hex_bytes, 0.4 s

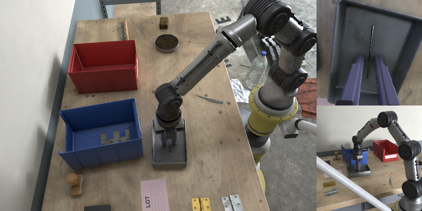R 9 757 400, 0 100 0, 99 0 13, 18. Camera 775, -3 81 59, 100 3 0

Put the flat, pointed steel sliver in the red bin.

85786B59E80B8068F3C68
